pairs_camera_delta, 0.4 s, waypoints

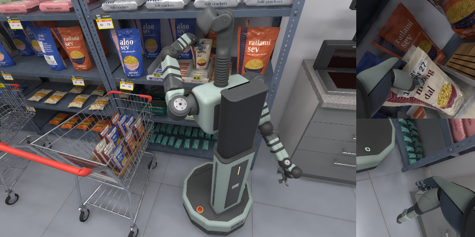R 684 393 1257, 27 79 55, -10 -54 83, 81, tips 13 -10 103, 18 89 104, 3 90 105, -11 90 102. L 167 -490 1373, 24 46 86, -37 86 -36, 5, tips 13 -30 105, 18 -47 105, 3 -48 105, -11 -42 102. Base. Camera 1631, -8 -74 -67

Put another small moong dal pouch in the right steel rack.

R: position x=+0 y=+0 z=+0 | L: position x=+1 y=-1 z=+1 grip=-4 thumb thumb_x=+0 thumb_y=-2 thumb_z=-1 index index_x=+0 index_y=+1 index_z=+0 middle middle_x=+0 middle_y=-1 middle_z=+0 ring ring_x=+0 ring_y=-2 ring_z=+0 | base forward=+0 left=+0 turn_left=+0.0
